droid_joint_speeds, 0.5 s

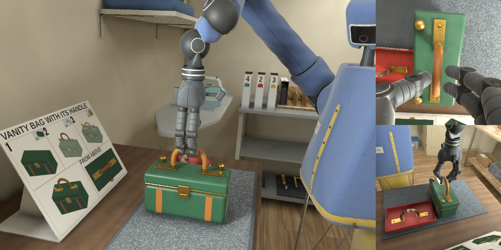R joints 135 -3 -107 101 -61 41 113, 576 252 216, 0 0 -100, 10 100 0, 19, tips 0 -22 176, 15 19 178, -15 19 178. Torso joints 489. Camera 497 1051 496, 10 -96 -27, -99 -12 5

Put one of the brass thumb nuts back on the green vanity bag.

[0.08, 0.03, 0.04, 0.01, -0.02, 0.09, 0.00, 0.83, 0.000, -0.001, 0.000, 0.000, 0.003, 0.000, 0.000, 0.002, 0.000, -0.001]
